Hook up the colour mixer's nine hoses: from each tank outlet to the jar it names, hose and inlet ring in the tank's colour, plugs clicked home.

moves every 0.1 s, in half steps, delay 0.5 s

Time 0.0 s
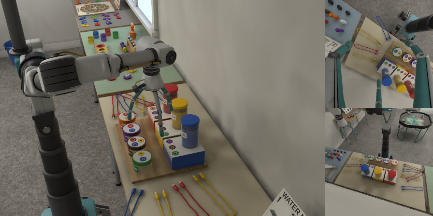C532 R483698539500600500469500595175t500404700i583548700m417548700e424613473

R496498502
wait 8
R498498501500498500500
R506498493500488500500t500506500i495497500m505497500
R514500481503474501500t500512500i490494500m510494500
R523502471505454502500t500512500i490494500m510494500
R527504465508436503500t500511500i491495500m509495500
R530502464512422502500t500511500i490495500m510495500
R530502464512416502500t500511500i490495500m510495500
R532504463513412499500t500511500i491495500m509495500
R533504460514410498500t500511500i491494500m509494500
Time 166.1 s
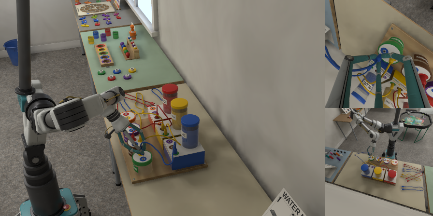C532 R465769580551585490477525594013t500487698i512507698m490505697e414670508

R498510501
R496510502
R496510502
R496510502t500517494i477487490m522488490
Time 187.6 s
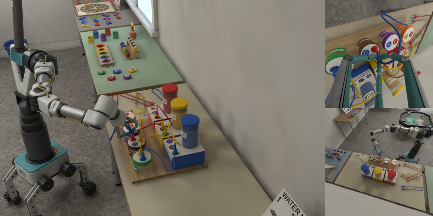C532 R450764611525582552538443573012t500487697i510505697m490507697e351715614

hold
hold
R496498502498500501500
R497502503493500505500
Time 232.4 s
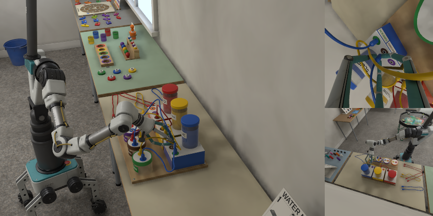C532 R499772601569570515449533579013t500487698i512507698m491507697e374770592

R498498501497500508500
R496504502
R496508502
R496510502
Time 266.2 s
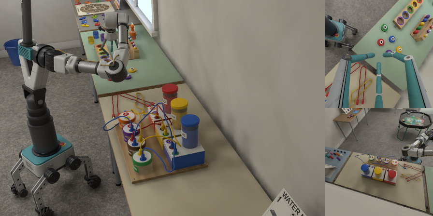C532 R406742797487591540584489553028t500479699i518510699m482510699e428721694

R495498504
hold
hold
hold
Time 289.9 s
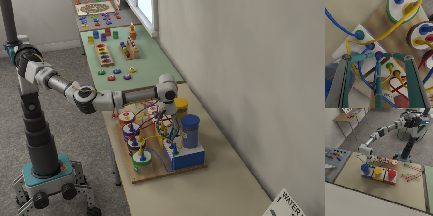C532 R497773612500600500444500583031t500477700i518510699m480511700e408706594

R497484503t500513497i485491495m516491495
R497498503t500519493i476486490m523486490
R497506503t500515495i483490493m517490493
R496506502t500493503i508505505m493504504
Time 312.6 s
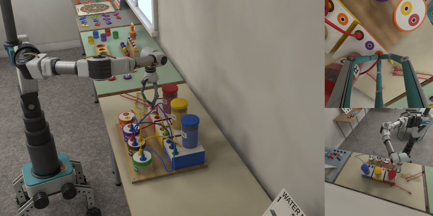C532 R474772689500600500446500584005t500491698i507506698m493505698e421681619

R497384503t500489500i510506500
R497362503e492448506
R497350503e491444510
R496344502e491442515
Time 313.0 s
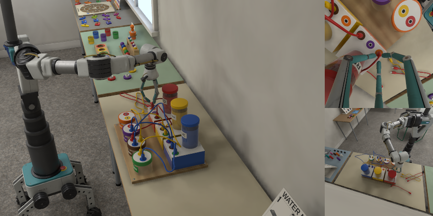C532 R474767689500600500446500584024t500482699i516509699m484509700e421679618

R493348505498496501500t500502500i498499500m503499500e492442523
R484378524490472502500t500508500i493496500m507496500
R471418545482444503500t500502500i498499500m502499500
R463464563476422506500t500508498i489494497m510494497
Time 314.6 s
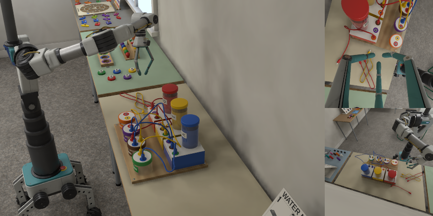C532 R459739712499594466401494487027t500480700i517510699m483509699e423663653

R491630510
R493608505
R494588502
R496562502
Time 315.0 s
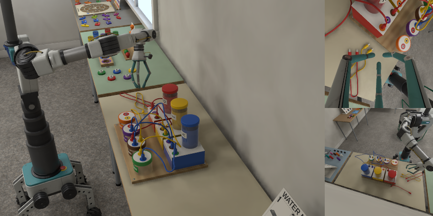C532 R455764718499590457410480460028t500479700i517510699m483510699e425675668

R496542502
R496524502
R496512502
R498504501
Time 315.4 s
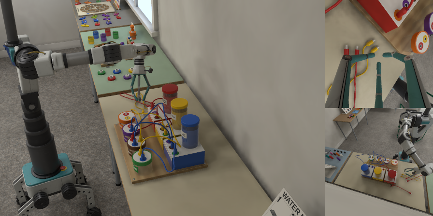C532 R454786720499590456413478457028t500479700i517510699m483510699e425688673

hold
hold
hold
R511510491500498500500
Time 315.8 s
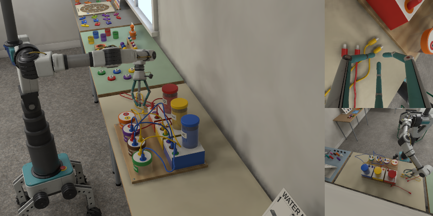C532 R454794720499590456413478456028t500479700i517510699m483510699e425694675

R525524481500496500500
R524534479
R512534488
R501528497
R498518501
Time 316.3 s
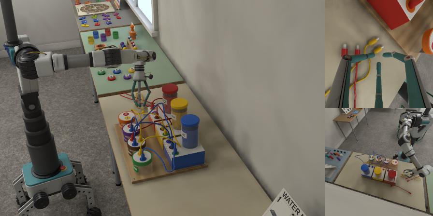C532 R454795720499590456413478456028t500479700i517510699m483510699e425694675

R497510497
R498504494
R496504491
R497504488498500501500t500501500i499499501m501500500
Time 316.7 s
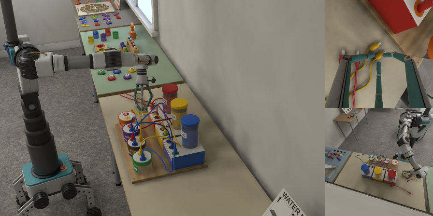C532 R458800717500590456413478455028t500479700i517510699m483510699e425697674

R496504486494500500500t500504499i496497500m504497499
R497504488489500500500t500508497i491494497m509495497
R497504493482500499500t500506498
R498504494480500500500t500505499i493496498m506497498
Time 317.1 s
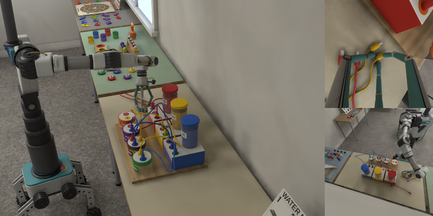C532 R458802717500590456413478455028t500479700i518511699m483510699e425699675

R497502497478500500500t500504499i493496498m506496498
R498500496480500500500t500505499i492496498m508496498
Rt500505498i491495498m509495497
R497498499t500506498i490495497m510495497
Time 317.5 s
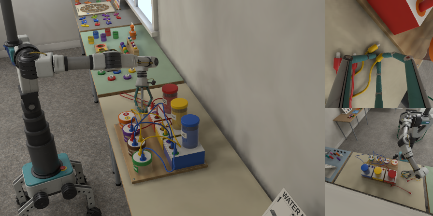C532 R458802715500588452413476456019t500485698i516509698m487507698e424699675

Rt500505499i492496498m508496498
hold
Rm508496497
hold
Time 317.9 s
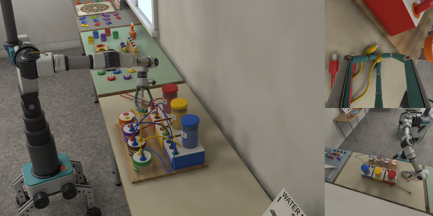C532 R458803713500582442413471459016t500487698i514508698m488506698e422702683

hold
R496474500t500510496i485492494m514492494
R496448500t500514495i480489492m519490492
R496410500m520489492
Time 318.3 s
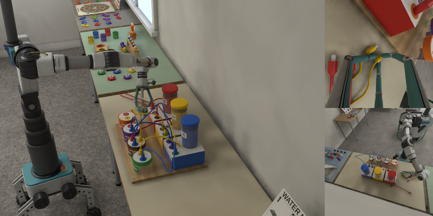C532 R458803713500581441413471460016t500487698i514508698m488506698e421703685

R495384498504500498500t500513495
R493362499510502498500i480489491
R490350496519504499500
R487350495527506497500e512400408
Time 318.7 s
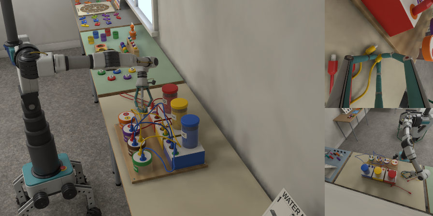C532 R458801713500581441413471459015t500487697i514508698m488506698e421703684

R486354493534510494500t500514495i478488491m521488491e506408389
R485362491541512494500t500517494i475486489m525487489e500416381
R485366491547514493500t500519492i471485486m528485486
R485368489550518494500t500520491i470484485m529484485
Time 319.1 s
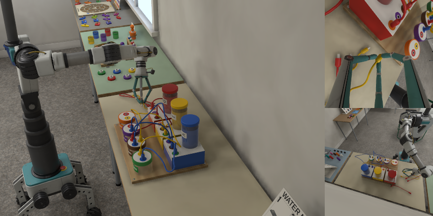C532 R457782713501583444413473459014t500488697i514507698m489506698e424691678

R485368489552520496500t500520492
R485364489553524497500i470483485
R484362487555526497500
R482360488560528499500
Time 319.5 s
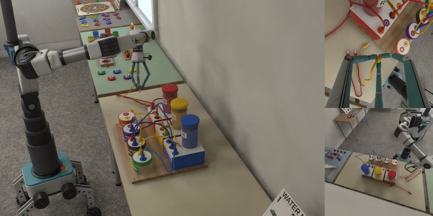C532 R456758713502593463410485459014t500488697i513507698m489506698e426674660

R482358488564530502500
R483354485570530506500e452516370
R483352485574532510500e447526373
R485352485580534514500e442536377
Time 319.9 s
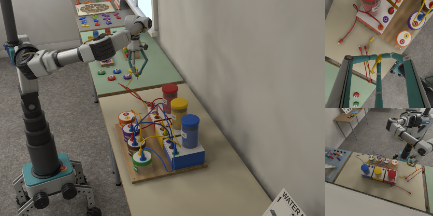C532 R454736713502600493405500468013t500489696i513508698m489507697e423665637

R485358489579536519500
R480386508564534523500
R470416532543530525500
R462448548523526525500
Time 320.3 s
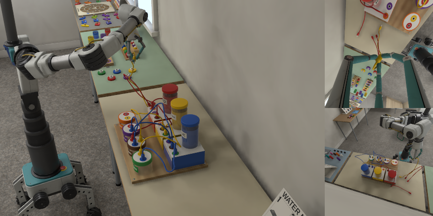C532 R451712713503595531401508486013t500489696i513508698m489507697e416665615

R459468552510524524500t500521492i469482485m529483485
R456480546506524524500
R454486541502524525500t500514496i478487491m521488491
R456490540502524525500t500513496i479488491m520488492
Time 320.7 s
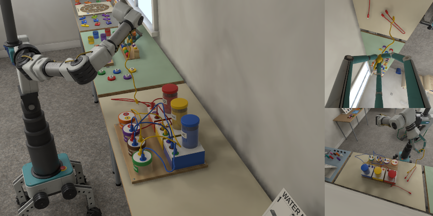C532 R449688714504574567400497509013t500489696i513508698m489507697e407670596

R456492540502524525500
R458494539502524525500t500514495
R458494539501524523500
R458498539501524523500
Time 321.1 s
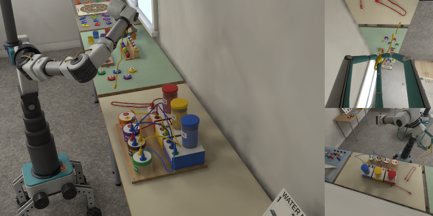C532 R442682723504570572404482523013t500489696i513508698m489507697e407669597

R457504537498524522500e500478511
R456516536495526519500
R462532529490528517500
R487564499483530511500
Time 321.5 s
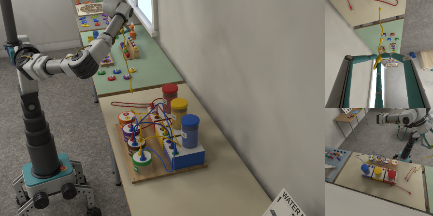C532 R435681730504570572413468536014t500489697i513507698m489506698e408666600

R517588463477530507500
R545596427476530504500
R559588408476528499500
R571578399477526497500t500516495i477486490m523487490
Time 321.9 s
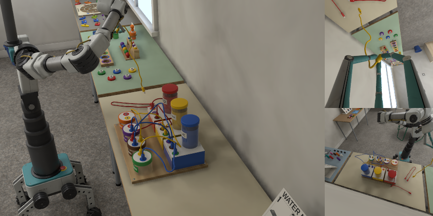C532 R428683736505571570424458549014t500489697i513508698m489506698e409662603

R577570399477526497500e478524457
R581566399477526497500t500514495i478487491m521488491e479524461
R584562400478526494500e481518469
R588560400478526494500
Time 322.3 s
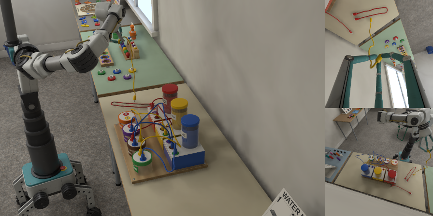C532 R433698728514580559436462567014t500489697i513508698m489506698e408661602

R589558402479526491500t500515495i478488490
R592560403478526490500
R591564408476524488500
R590570410474524485500
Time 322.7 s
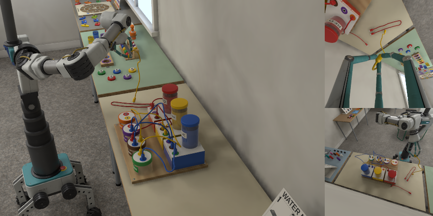C532 R447711710523586545447472580014t500489697i513507699m489506698e405666595

R586576414471522482500t500516494i476487489m522487490e506510504
R579588419467520477500t500519493i473484487m526485488e508504508
R571596425463516474500t500522492i470483485m529483486
R554610428463514474500t500523491i468482484m531482485
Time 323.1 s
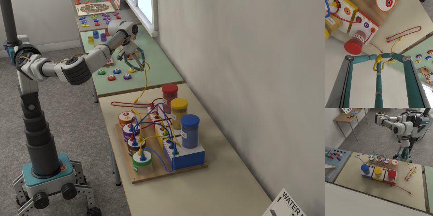C532 R464722692533589530459485590013t500489697i513507699m489507698e403669591

R536620431465512478500
R515618431473508483500
R500606433482504488500t500519492i472484486m527484487
R490584435t500514495i478487490m521487491e481532469
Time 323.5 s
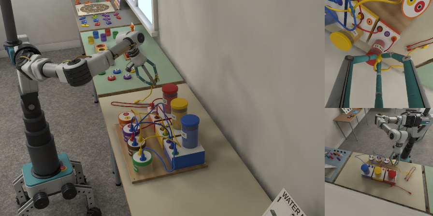C532 R480736676545589510470505595013t500489697i513507699m489506698e403671591

R484562442e476534464
R485540454e475530465
R488526466t500515495e481532471
R493512479
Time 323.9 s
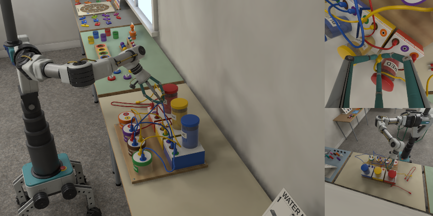C532 R487756662555583491478526594013t500489697i513508699m489507698e406674593

R495506489
hold
hold
hold
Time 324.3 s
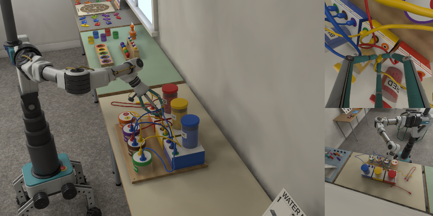C532 R486767653557581488478528593013t500489697i513508699m489507698e403680588

hold
R497498499
R497502497502500504500
R496504495504500509500
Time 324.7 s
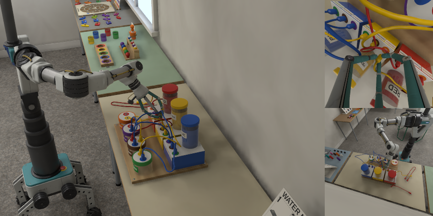C532 R485769650557582488478528593013t500489697i513508699m489507698e401682585

R496508495505500511500
R498508494505502511500
R497510497
R497510499502500504500t500517494i475485489m525486489
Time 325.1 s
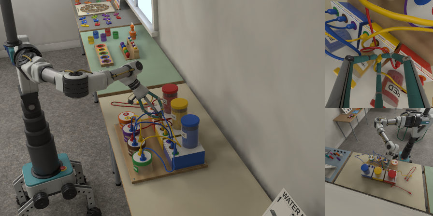C532 R485769650557582488478528593013t500489697i513508699m489507698e401682585

R496510502t500515495i478487490m522487491
R498510501
R498510501
R497512499
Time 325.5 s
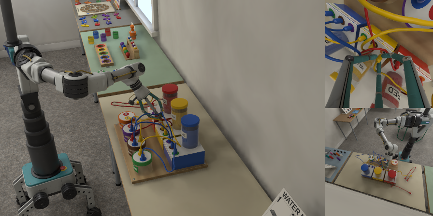C532 R485771650551585490477525594013t500489697i513508699m489507698e400683585

R496512500
R496512500
R496516500t500518493i475485488m526486488
R497518497t500521492i472483487m529484486
